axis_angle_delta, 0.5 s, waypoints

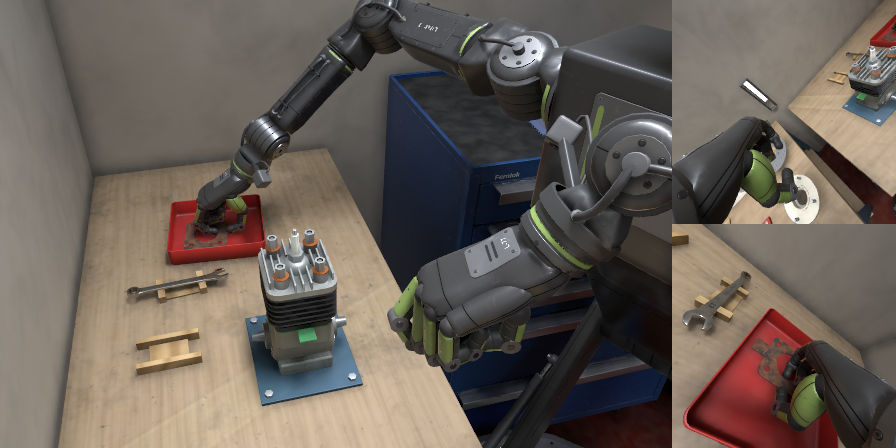R 343 -647 0, 0 0 -100, 88 -47 0, 6, tips 18 31 107, 19 60 108, 6 44 67, -10 41 60, -21 40 54. L 445 35 310, 0 1 -100, -79 61 0, 18, tips 17 -23 106, 17 -70 108, 6 -44 74, -10 -40 66, -21 -39 60. Base. Camera 748 266 706, -49 -65 -57, -80 60 0

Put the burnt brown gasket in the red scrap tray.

right position: 0.0 0.0 1.0; rotation: -0.20 -0.12 0.97 0.5; gripper: 1.8; thumb: -0.1 -0.7 0.0; index: -0.1 0.9 0.0; middle: 0.0 0.0 0.7; ring: 0.0 -0.1 0.5; little: 0.0 0.0 0.3
left position: 0.0 0.0 0.0; rotation: -0.11 -0.03 0.99 0.7; gripper: 1.8; thumb: 0.0 0.1 0.0; index: 0.0 0.0 0.0; middle: 0.0 0.0 0.0; ring: 0.0 0.0 -0.1; little: 0.0 0.0 0.0
base: 0.0 0.0 0.0
